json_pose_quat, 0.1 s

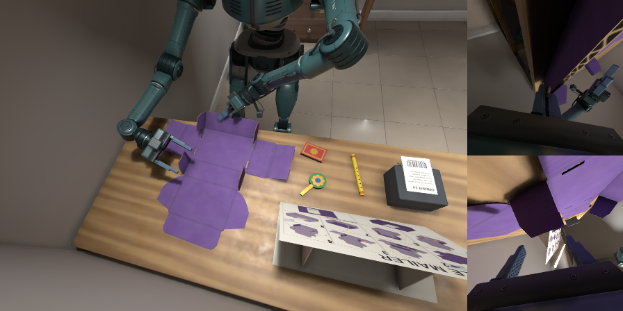R 621 -152 98, 17 92 -36, -96 24 15, 80. L 388 -90 50, 43 -72 -54, 76 -3 65, 3. Base. Camera 871 192 726, -42 -24 -88, -27 95 -13
{"right": {"position": [0.621, -0.152, 0.098], "rotation": [0.406, -0.471, 0.675, 0.397], "gripper": 0.080}, "left": {"position": [0.388, -0.090, 0.050], "rotation": [0.480, 0.717, 0.504, -0.035], "gripper": 0.003}, "base": [0.000, 0.000, 0.000]}

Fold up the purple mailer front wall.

{"right": {"position": [0.622, -0.151, 0.091]}, "left": {"position": [0.397, -0.090, 0.055], "rotation": [0.433, 0.713, 0.544, -0.096], "gripper": 0.000}}
